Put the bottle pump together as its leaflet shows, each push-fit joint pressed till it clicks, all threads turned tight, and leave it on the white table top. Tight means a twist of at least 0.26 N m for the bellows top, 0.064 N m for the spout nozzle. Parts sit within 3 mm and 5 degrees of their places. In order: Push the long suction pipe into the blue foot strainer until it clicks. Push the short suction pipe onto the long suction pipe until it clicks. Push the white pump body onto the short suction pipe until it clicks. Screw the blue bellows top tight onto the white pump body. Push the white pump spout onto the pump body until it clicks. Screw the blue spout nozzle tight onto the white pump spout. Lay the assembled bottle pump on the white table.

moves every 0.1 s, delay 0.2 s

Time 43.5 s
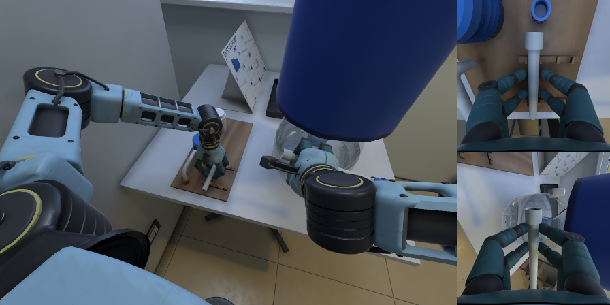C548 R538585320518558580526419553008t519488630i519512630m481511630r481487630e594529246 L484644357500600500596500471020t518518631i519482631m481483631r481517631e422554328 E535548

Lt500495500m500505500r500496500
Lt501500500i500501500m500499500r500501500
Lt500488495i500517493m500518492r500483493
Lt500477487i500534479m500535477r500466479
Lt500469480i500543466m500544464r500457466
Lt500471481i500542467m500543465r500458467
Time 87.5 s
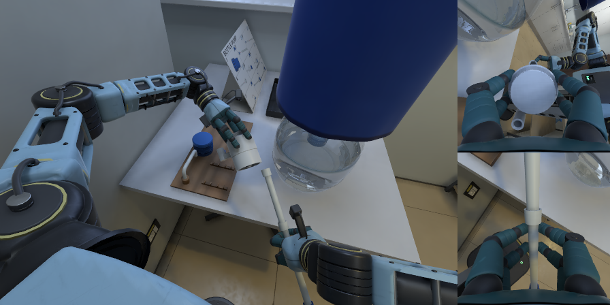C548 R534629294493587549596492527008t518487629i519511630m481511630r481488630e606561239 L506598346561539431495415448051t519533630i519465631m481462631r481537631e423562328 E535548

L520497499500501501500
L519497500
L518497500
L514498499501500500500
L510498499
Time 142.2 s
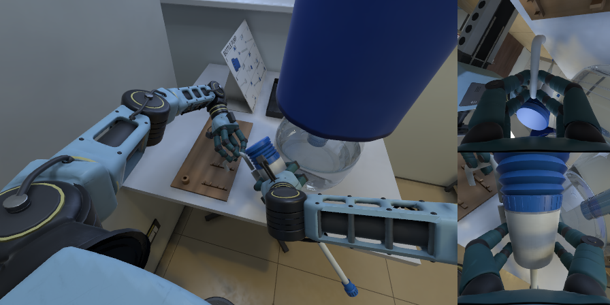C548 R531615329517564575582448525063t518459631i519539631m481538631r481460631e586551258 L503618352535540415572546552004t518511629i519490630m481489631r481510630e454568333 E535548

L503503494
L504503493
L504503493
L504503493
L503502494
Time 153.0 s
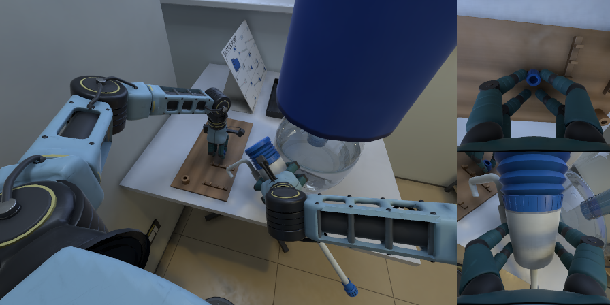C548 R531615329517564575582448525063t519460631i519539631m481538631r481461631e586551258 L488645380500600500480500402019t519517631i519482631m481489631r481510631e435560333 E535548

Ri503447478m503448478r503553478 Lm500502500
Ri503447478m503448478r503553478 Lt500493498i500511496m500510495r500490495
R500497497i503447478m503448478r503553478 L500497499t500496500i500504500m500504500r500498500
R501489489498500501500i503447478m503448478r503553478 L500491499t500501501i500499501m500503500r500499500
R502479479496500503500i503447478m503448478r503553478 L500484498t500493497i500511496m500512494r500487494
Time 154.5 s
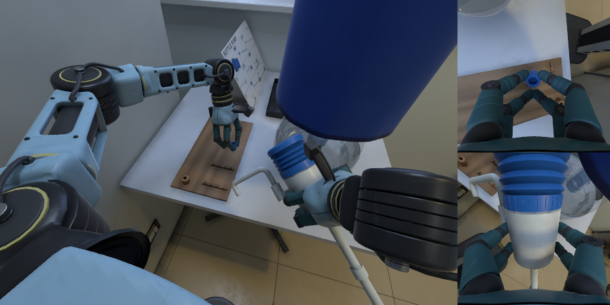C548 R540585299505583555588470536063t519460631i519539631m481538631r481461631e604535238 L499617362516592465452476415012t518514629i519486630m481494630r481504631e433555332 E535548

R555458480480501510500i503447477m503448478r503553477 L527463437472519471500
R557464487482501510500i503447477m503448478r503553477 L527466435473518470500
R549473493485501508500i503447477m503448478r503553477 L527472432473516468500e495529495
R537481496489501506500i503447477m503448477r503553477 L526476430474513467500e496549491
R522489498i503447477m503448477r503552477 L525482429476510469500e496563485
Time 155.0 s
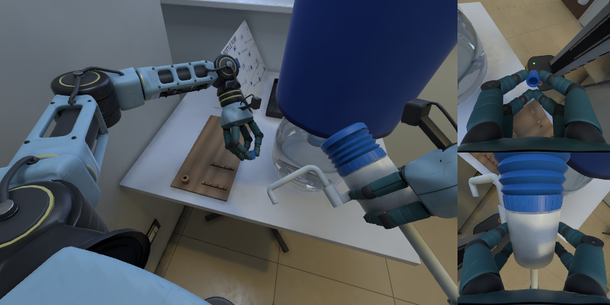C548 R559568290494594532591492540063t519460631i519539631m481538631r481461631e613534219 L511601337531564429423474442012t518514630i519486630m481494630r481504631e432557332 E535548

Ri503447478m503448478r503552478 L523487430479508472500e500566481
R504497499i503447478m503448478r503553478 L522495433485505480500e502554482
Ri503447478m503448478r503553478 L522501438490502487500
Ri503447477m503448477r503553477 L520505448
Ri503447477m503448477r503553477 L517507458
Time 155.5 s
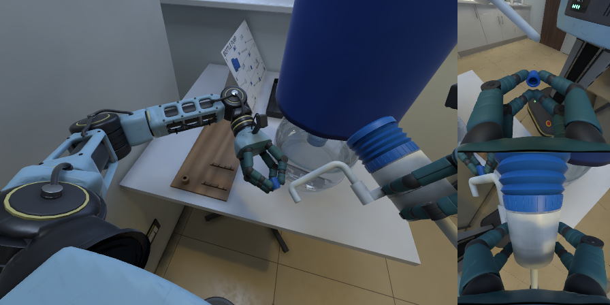C548 R567565290490596525592499540063t519460631i519539631m481538631r481461631e614535216 L521595310537529412409492459012t518514630i519486630m481494630r481504631e431577327 E535548

Ri503447477m503448477r503553477 L512506470
Ri503447477m503448477r503552477 L507504480
Ri503447477m503448477r503552477 L504503489
Ri503447477m503448477r503553477 Lt501488495i499521489m500522487r500477486
Ri503447478m503448478r503553478 L501501497t501494498i499513494m500513493r500486492
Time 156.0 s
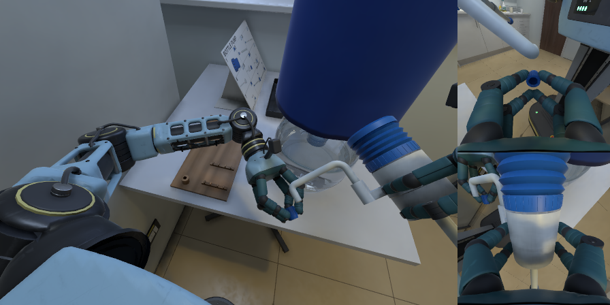C548 R567564290490596525592499540063t519460631i519539631m481538631r481461631e614534216 L527597296538525411409494459012t518514630i519486630m481494630r481504631e432584325 E535548

Ri504447477m504448477r503553477 L500500498i499513494
Ri504447477m504448477r504553477 Li499513494
Ri504447477m504448477r504552477 Li499513495
Ri504447477m504448477r504552477 Li499513495
Ri504447477m504448477r504553477 Li499513495
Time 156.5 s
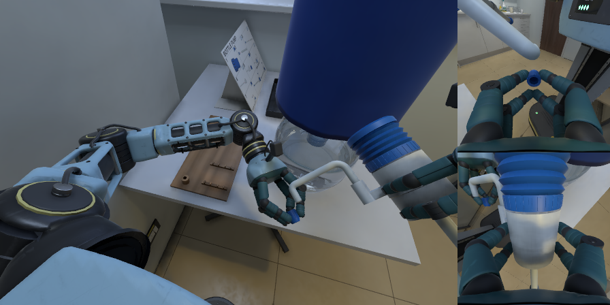C548 R567564290491596525592499540063t519460631i519539631m481538631r481461631e614534216 L528597295538525411409494459013t519515630i519485630m481493631r481504631e432584324 E535548

Ri504447477m504448477r504553477 Li499513495
Ri504447477m504448477r504553477 Li499513495
Ri504447477m504448477r504552477 L499500499i499513495
Ri504447477m504448477r504552477 Li499513495
Ri504447477m504448477r504552477 Li499513495
Rt499536490i504447477m504448477r504553477 Li499513495
Ri504447477m504448477r504553477 Li499513495
Ri504447477m504448477r504552477 Li499513495
Ri504447477m504448477r504552477 Li499513495
Ri504447477m504448477r504552477 Li499513495
Ri504447477m504448477r504552477 L500496499i499513495
Ri504447477m504448477r504552477 L502489497499500499500i499513495
Ri504447477m504448477r504552477 L503481495498499499500
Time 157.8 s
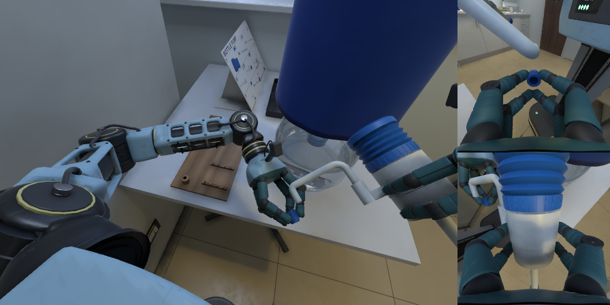C548 R567564290491596525592499540063t518460631i519539631m481539631r481461631e614534216 L527598295538525411409494459013t519515630i519485630m481493631r481504631e432584324 E535548

Ri504447477m504448477r504552477 L504476493497499498500
Ri504447477m504448477r504552477 L504477493497499498500
Ri504447477m504448477r504552477 L504481495
Ri504447477m504448477r504552477 L503487496
Ri504447477m504448477r504552477 L501492497
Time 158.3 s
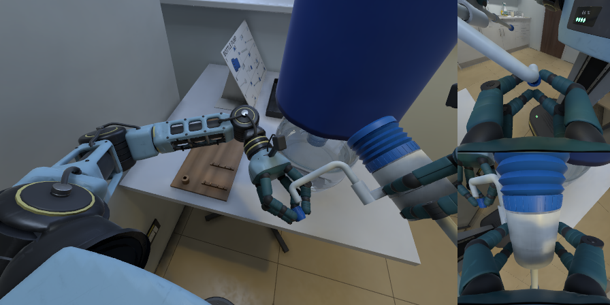C548 R567564290491596525592499540063t518460631i519539631m481539631r481461631e614534216 L529591294539522411409494458013t519515630i519485630m481493631r481504631e433583325 E535548

Ri504447477m504448477r504552477 L500495498499500499500
Ri504447477m504448477r504552477
Ri504447477m504448477r504552477
Ri504447477m504448477r504552477
Ri504447477m504448477r504552477
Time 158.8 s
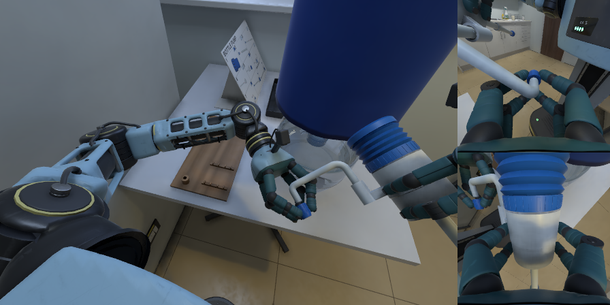C548 R567564290491596525592499540063t518460631i519539631m481539631r481461631e614534216 L530587293540520411409494458013t519515630i519485630m481493631r481504631e433583325 E535548

Ri504447477m504448477r504552477
Ri504447477m504448477r504552477
Ri504447477m504448477r504552477
Ri504447477m504448477r504552477 L499499500
Ri504447477m504448477r504552477 L499498502
Ri504447477m504448477r504552477 L498498504
Ri504447477m504448477r504552477 L497497505
Ri504447477m504448477r504552477 L497497505
Ri504447477m504448477r504552477 L497497505
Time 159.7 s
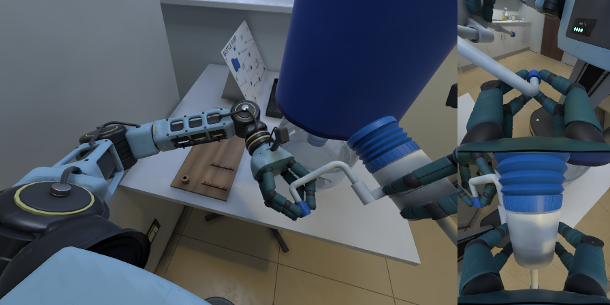C548 R567564290491596525592499540063t518460631i519539631m481539631r481461631e614534216 L529587294540520411409494458013t519515630i519485630m481493631r481504631e433583325 E535548

Ri504447477m504448477r504552477 L497498505500500502500
Ri504447477m504448477r504552477 L496498503496497510500
R499499498499499500500i504447477m504448477r504552477 L495498501491494522500
Ri504447477m504448477r504553477 L493498498485490535500t500491497i499517493m500517491r500482490
Ri504447477m504448477r504553477 L492496496481487545500t500489496i499520491m500520489r500479488e487482503
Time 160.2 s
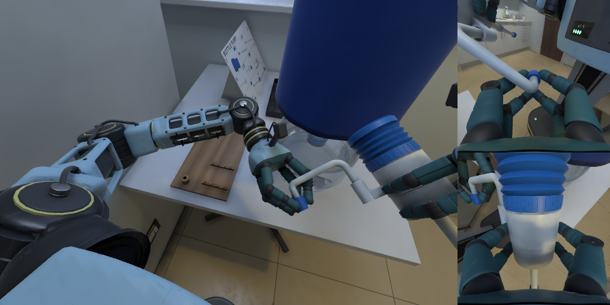C548 R567565290490596525592499539063t518460631i519539631m481538631r481461631e614534216 L528586296540520411410489457013t519515630i519485630m481493631r481504631e432582326 E535548

Ri504447477m504448477r504553477 L493495495478485551500t500486495i499523489m500523487r500477486e486481503
Ri504447477m504448477r504553477 L493494495477484554500t499485493i499525487m500526484r500474483e486480503
Ri504447477m504448477r504553477 L494493496476483555500t499483492i499528485m500528482r500472481e489480503
Ri504447477m504448477r504553477 L496492496476483555500t500482492i499529484m500529481r500471480
Ri504447477m504448477r504553477 L497491496476483555500i499529484
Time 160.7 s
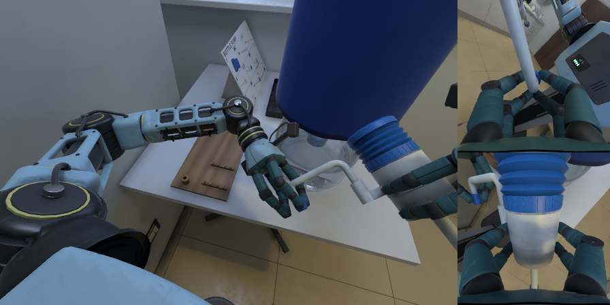C548 R567565290490596525592499540063t518460631i519539631m481538631r481461631e614534216 L526585294543522413446429455012t519514630i519486630m481494631r481504631e428576327 E535548

Ri504447477m504448477r504553477 L498491496476484554500i499528484
Ri504447477m504448477r504552477 L500491497478485550500
Ri504447477m504448477r504552477 L501492497481487543500
Rt500535490i504447477m504448477r504552477 L501495496487491530500
Ri504447477m504448477r504552477 L502497495
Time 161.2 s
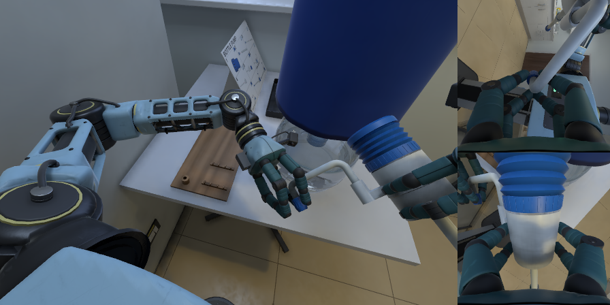C548 R567564290490596525592500540063t518460631i519539631m481539631r481461631e614535216 L526582293544526414518404480011t519514630i519486630m481494630r481504631e426570328 E535548

Ri504447478m504448478r504552478 L502499494
Ri504447478m504448478r504552478 L502500494t500483492i499529484
Ri504447478m504448478r504552478
Ri504447478m504448478r504552478
Ri504447477m504448477r504552477
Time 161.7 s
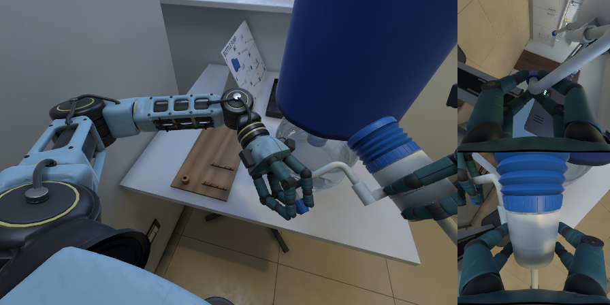C548 R567564289490597524591500541063t518460630i519539631m481539631r481461631e614535216 L526581292544528414538408490011t519513630i519486630m481494630r481504631e426568328 E535548

Ri504447477m504448477r504552477 Li499529483
Ri504447478m504448478r504552478
Ri504447478m504448478r504552478
Ri504447478m504448478r504552478 L500499499t500491496i499517492m500517491r500483490
Rt500535491i504447478m504448478r504552478 L499498501t500499499i500502499m500502499r500498499
Ri504447477m504448477r504552477 L498499502503502494500t500502500i500498500m500498500r500502500
Ri504447477m504448477r504552477 L496502502509504481500t500504500i500497500m500496500r500504500
Ri504447478m504448478r504552478 L495505502515506466500t500508501i500494500m500489500r500511500
Ri504447478m504448478r504552478 L496508501521507451500t500508501i500493500m500489500r500514500e486509491
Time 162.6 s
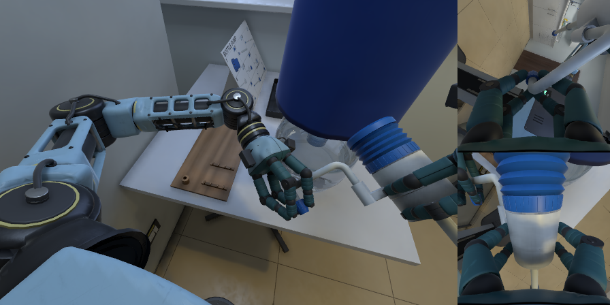C548 R567565289490597524591500541063t518460630i519539631m481539631r481461631e614535216 L526581292544528414537408489015t519514630i519483631m481492631r481506631e426568328 E535548

Ri504447477m504448477r504552477 L498510501523507442500t500503501i500495500m500491500e486513490
Ri504447477m504448477r504552477 L501512501524507436500i500501501m500495500
R500499499i504447477m504448477r504552477 L504512502522507433500i500503500
Ri504447478m504448478r504552478 L506511503520508432500
Ri504447478m504448478r504552478 L508509503520510432500i500501500
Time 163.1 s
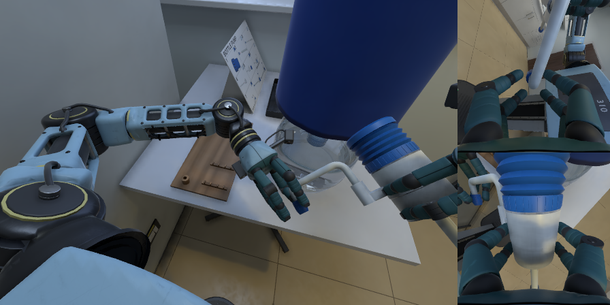C548 R567564290490597524591499540063t518460630i519539631m481539631r481461631e614534216 L525584293552519417475410464028t519521631i519477631m481481631r481519631e422572325 E535548

Ri504447477m504448477r504552477 L510507503521514433500
Ri504447477m504448477r504552477 L511503502523516438500e548557482
Ri504447477m504448477r504552477 L510500502522515445500e564574463
Ri504447478m504448478r504552478 L508501502517511458500e566574450
Ri504447478m504448478r504552478 L504502503510506475500e549551459
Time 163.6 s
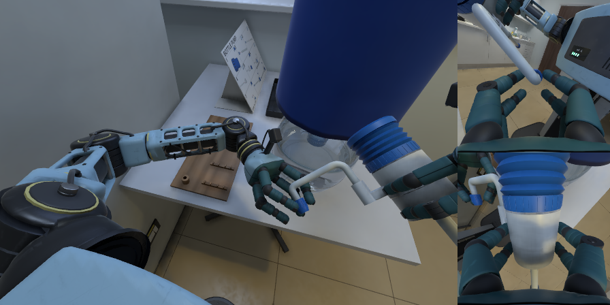C548 R567564290490597524591499540063t518460630i519539631m481539631r481461631e614534216 L529587294545498411412480456025t519521631i519479631m481480631r481521631e430588321 E535548

Ri504447477m504448477r504552477 Le528526476
Ri504447477m504448477r504552477 L500501500
Ri504447477m504448477r504552477
Ri504447478m504448478r504552478
Ri504447478m504448478r504552478
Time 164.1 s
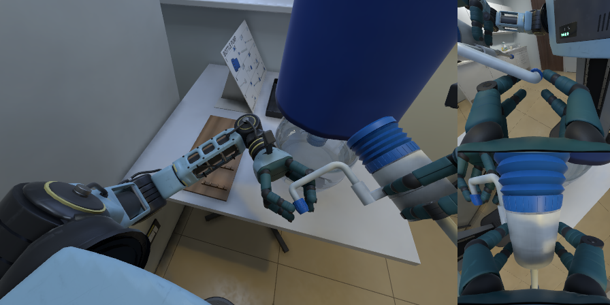C548 R567564290490597524591499540063t518460630i519539631m481539631r481461631e614534216 L530587295535497406408520465025t519521631i519479631m481480631r481521631e447607309 E535548

Ri504447477m504448477r504552477 Lt500499500i500501500m500501500r500499500
Ri504447477m504448477r504552477 Lt500496500i500505500m500505500r500495500
Ri504447477m504448477r504552477 L498500498500499501500
Ri504447478m504448478r504552478 Lt500501500i500505500m500505500r500495500
Ri504447478m504448478r504552478 L498500498499499502500i500505500m500505500r500495500
Ri504447477m504448477r504552477 Lt500502500i500505500m500505500r500495500
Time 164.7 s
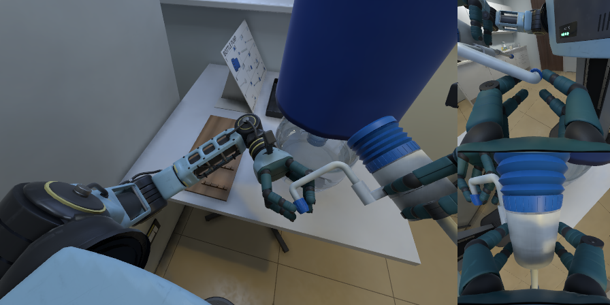C548 R567564290490597524592499540063t518460630i519539631m481539631r481461631e614534216 L530587295535497406408519465019t519519631i519483631m481484631r481517631e447607308 E535548

Ri504447477m504448477r504552477 L499500499499500502500i500501500m500505500r500495500
Ri504447478m504448478r504552478 Li500499500m500505500r500495500
Ri504447478m504448478r504552478 Lm500505500r500495500
Ri504447477m504448477r504552477 L499499499500499501500m500505500r500495500
Ri504447477m504448477r504552477 L499499499499499502500i500502500m500503500
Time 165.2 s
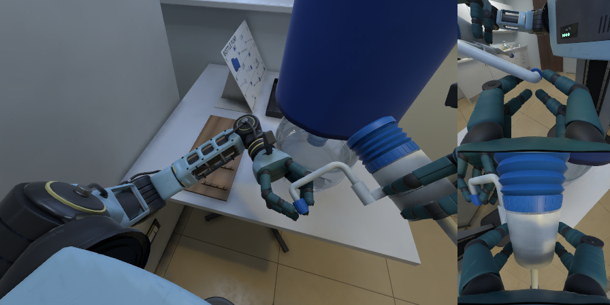C548 R567564290490597524591499541063t518460630i519539631m481539631r481461631e614534216 L530587295536497407408517465020t519521631i519485632m481490631r481510631e446607308 E535548

Ri504447477m504448477r504552477 Lt500491497i500515494m500512494r500488494
Ri504447478m504448478r504552478 L499500499499500502500t500483493i500526487m500522486r500477486
Ri504447478m504448478r504552478 L497500498496497510500t500479491i500532481m500529480r500471480
Ri504447477m504448477r504552477 L494500497490493523500i500530482m500527481
Ri504447477m504448477r504552477 L491498496483488539500m500527482
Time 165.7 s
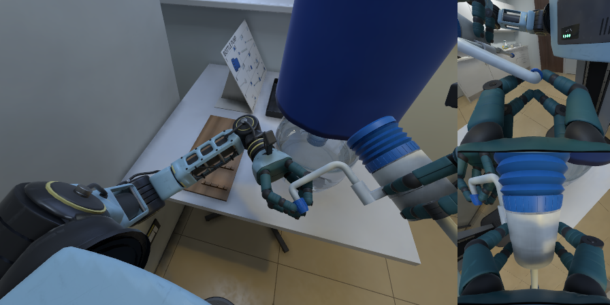C548 R567564290490597524591499540063t518460630i519539631m481539631r481461631e614534216 L530587295536497407408514463014t519517630i519487631m481495630r481505630e446607308 E535548

Ri504447477m504448477r504552477 L488497494477485553500
Ri504447477m504448477r504552477 L488494493473482562500t500482492i500530482
Ri504447477m504448477r504552477 L488492493471480567500
Ri504447477m504448477r504552477 L491490493470480568500
Ri504447477m504448477r504552477 L493488493469479569500
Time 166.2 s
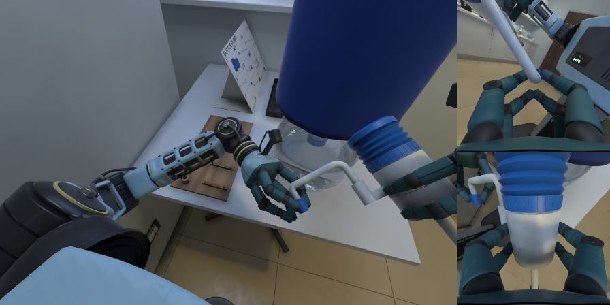C548 R567564290490596524591499540063t518460630i519539631m481539631r481461631e614534216 L527587293554502416428450453013t519517630i519488631m481495630r481505630e432604308 E535548

Ri504447477m504448477r504552477 L496486494469479569500
Ri504447477m504448477r504552477 L499485495469479569500
Ri504447477m504448477r504552477 L502486496472480564500
Ri504447477m504448477r504552477 L503487498475482557500
Ri504447477m504448477r504552477 L504490498482487542500
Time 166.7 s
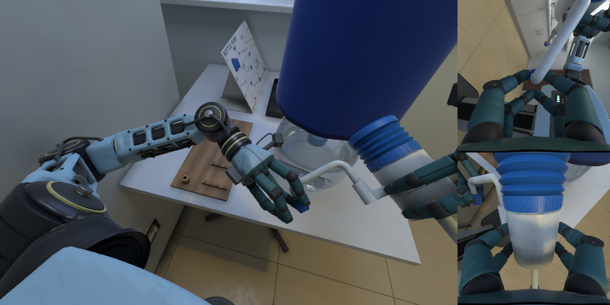C548 R567564290490596524591499540063t518460630i519539631m481539631r481461631e614535216 L525582292563527427516404479013t519516629i519487631m481495630r481505630e417586316 E535548

Ri504447477m504448477r504552477 L503494499489492525500
Ri504447477m504448477r504552477
Ri504447477m504448477r504552477
Ri504447477m504448477r504552477 L500499499
Ri504447477m504448477r504552477
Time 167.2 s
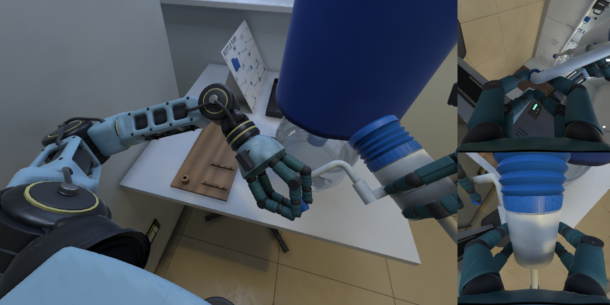C548 R567564290490596524592499540063t518460630i519539631m481539631r481461631e614534216 L526580291558540429559420503013t519516629i519487631m481495630r481505630e420578322 E535548

Ri504447477m504448477r504552477 Lt500488496i500523489m500520488r500480488
Ri504447477m504448477r504552477 Lt500496499i500507497m500506497r500494497
Ri504447477m504448477r504552477 Lt500501500i500499500m500499500r500501500
Ri504447477m504448477r504552477 Lt500503500i500497500m500497500r500503500
Ri504447477m504448477r504552477 Lt500505500i500497500m500496500r500504500
Ri504447477m504448477r504552477 Lt500504500i500498499
Ri504447477m504448477r504552477 Lt500499500
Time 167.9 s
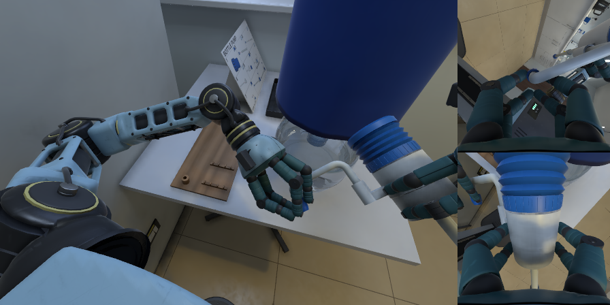C548 R567564290490597524591499540063t518460630i519539631m481539631r481461631e614534216 L526580291558540429560420503019t519518629i519483631m481492630r481508631e421578322 E535548

Ri504447477m504448477r504552477 Lt500496500
Ri504447477m504448477r504552477 L499500499502501497500
Ri504447477m504448477r504552477 L498502499506504486500
Ri504447477m504448477r504552477 L497505499512508473500
Ri504447477m504448477r504552477 L496508500518512459500
Ri504447477m504448477r504552477 L496510501522515449500
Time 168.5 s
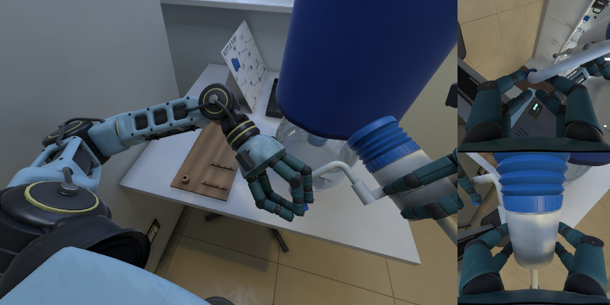C548 R567564290490597524591499540063t518460630i519539631m481539631r481461631e614534216 L526580291559539429556417500020t519517629i519481631m481490630r481510631e420578322 E535548

Ri504447477m504448477r504552477 L498512502525516443500
Ri504447477m504448477r504552477 L500512502525517441500e508538478
Ri504447477m504448477r504552477 L502512503526517440500i500499500m500494500r500506500
Ri504447477m504448477r504552477 L504511503526517440500t500501500m500491500r500509500
Ri504447477m504448477r504552477 L506509504526517440500
